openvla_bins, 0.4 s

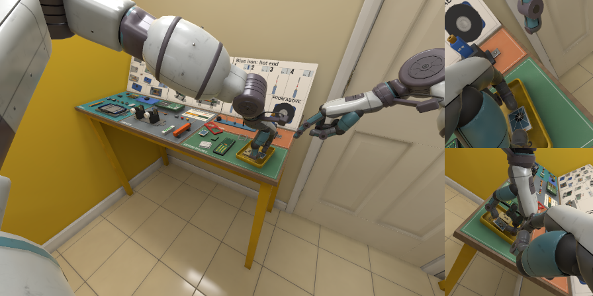R 319 -23 532, -10 77 63, -87 -38 33, 0, tips 44 96 117, 40 136 150, 7 50 80. L 135 26 614, -10 87 49, -59 34 -73, 19, tips 25 -31 133, 26 -85 135, 9 -54 81. Camera 399, 0 -81 -59

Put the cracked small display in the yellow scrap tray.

128 128 128 128 128 128 0 128 128 128 128 128 128 128 128 128 128 130 130 128 128 128 7 128 128 128 128 128 128 128 128 128
